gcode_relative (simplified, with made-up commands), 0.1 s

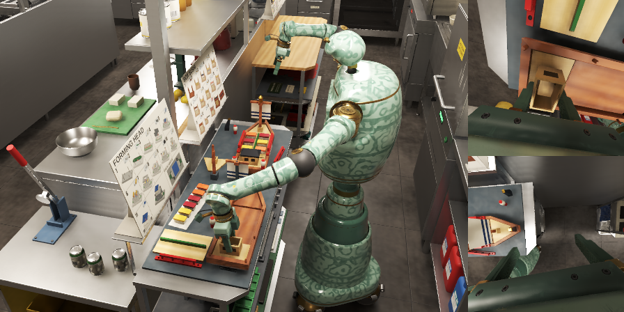R 428 -400 1178, 25 4 -97, 18 -98 0, 110. L 383 666 974, -17 0 -98, 0 -100 0, 45. Base. Camera 76 1694 2081, 22 -79 -57, -97 -26 -2

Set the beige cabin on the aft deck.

T2 G91 G1 X1.0 Y0.0 Z1.2 A0.3 B0.1 C-0.1 S35.3
